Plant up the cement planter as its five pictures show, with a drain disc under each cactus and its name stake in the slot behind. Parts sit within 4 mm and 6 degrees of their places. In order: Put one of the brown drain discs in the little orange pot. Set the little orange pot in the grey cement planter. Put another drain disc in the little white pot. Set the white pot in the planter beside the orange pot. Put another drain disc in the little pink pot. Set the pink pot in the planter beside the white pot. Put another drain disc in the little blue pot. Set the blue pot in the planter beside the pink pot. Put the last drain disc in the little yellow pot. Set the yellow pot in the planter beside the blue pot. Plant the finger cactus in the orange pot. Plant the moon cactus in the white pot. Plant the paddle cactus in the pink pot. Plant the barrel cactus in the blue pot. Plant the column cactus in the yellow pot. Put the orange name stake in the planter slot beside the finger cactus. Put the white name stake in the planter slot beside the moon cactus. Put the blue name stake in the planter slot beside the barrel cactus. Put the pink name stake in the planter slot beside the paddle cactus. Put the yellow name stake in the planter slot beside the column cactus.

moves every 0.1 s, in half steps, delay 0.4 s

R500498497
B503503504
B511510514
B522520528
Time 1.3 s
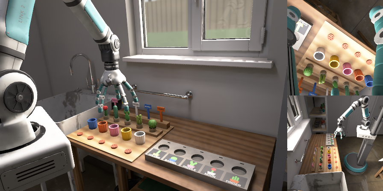C518 R464576472500600500442500581158t500410647i585472647m553573647r447573647l415472647e433449399

B531529541
B538536550
B541540555
B542541556
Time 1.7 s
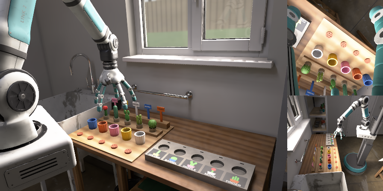C518 R461575477500600500440500580158t500410647i585472647m553573647r447573647l415472647e433449402

B539539553
B535534547
B528527538
B519517526
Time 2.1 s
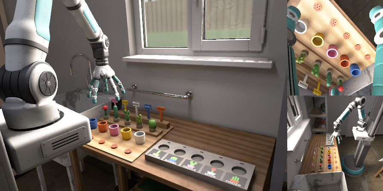C518 R446576508500600500428500569158t500410647i585472647m553573647r447573647l415472647e429449427

B508508512
hold
hold
hold
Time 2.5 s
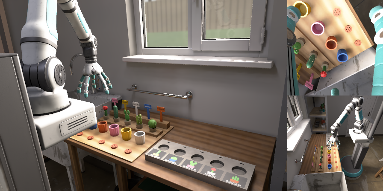C518 R428576532500600499419501559158t500410647i585472647m553573647r447573647l415472647e422449450

hold
hold
hold
hold
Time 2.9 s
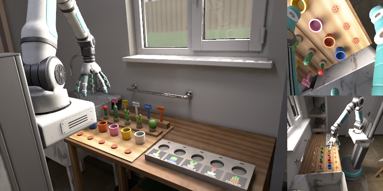C518 R426575532500600500419500558158t500410647i585472647m553573647r447573647l415472647e421449453

R498492496500502500500t500501500i499500500m499499500r501499500l501500500
R497488497500504500500t500504500i496501500m497496500r503496500l504501500
R497492497500506500500t500508500i493502500m496494500r504494500l507502500
R496502496500508500500t500510500i491503500m495492500r505492500l509503500
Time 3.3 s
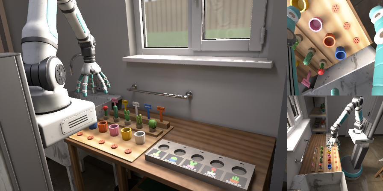C518 R426576533500600500419500558158t500410647i585472647m553573647r447573647l415472647e421449454

R494514497500512500500t500510500i490504500m494492500r506492500l510504500
R493526496500516500500t500508500i490504500m494491500r506491500l510504500
R491536495500520500500t500506500i490503500m494492500r506491500l510503500
R488544495501522501500t500505500i490503500m494491500r506491500l510503500
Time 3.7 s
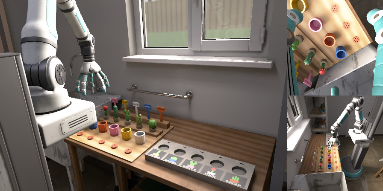C518 R426574533500600500421500561151t500416647i580474647m549568647r451568647l420474647e420449453

R489546498503522500500t500506500i490503500m493491500r507491500l510503500
R490548496501524499500t500507500i490503500m493491500r507491500l510503500
R488548495500524500500t500508500i490503500m493491500r507491500l510503500
R488548495500522500500t500508500i489503500m494491500r507491500l511503500
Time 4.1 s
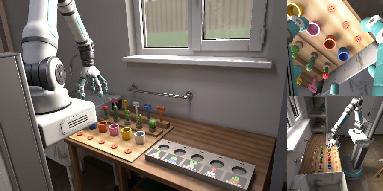C518 R424581533500600499430501571128t500427647i568478647m542557647r458557647l432478647e420450457

R487548496501522501500t500508500i489504500m493491500r507491500l511504500
R487548496501524501500t500508500i489504500m493491500r507491500l511504500
R488548495500524500500t500508500i489504500m493490500r507491500l511504500
R490548496500522500500t500509500i489504500m493490500r507490500l511504500
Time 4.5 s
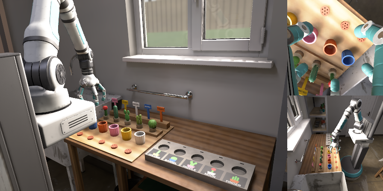C518 R421593533500600500444501583104t500435647i556482647m534547647r466547647l444482647e419454463

R490548496501522501500t500510500i488504500m493491500r507491500l512504500
R487548496503524500500t500511500i494502500m497495500r503495500l506502500
R487548496501524499500t500511500i495501500m497496500r503496500l505501500
R487548496500522500500t500511499
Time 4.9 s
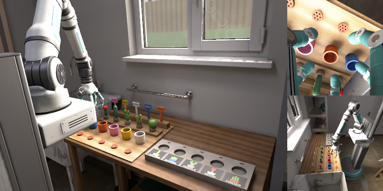C518 R418604533500600499459501591080t500445647i543486647m526536647r474536647l457486647e418459470

R490548496500522500500t500504499i493502498m496494498r504494498l507502498
R490548496501522501500t500510496i483506493m490486493r510486493l517506493
R490548496501522501500t500502500i500500499m500501500r500501500l500500499
R490546496500520500500t500503500i499501500m499499500r501499500l501501500
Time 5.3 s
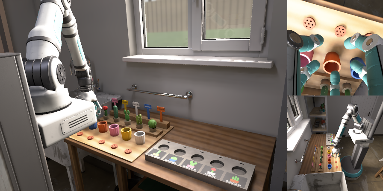C518 R415615532500600500477500597060t500458647i535489647m521529647r479529647l465489647e417465477

R491542498500514500500t500499502i509497503m505508503r494508503l491497503
R496538496500510500500
R498530496m503504501r497504501
R500524497i502499501l498499501
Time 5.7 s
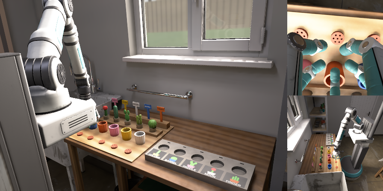C518 R413627532500600500493500600044t500466645i526491644m516522644r484522644l474491644e415472484

R500514497
hold
hold
hold
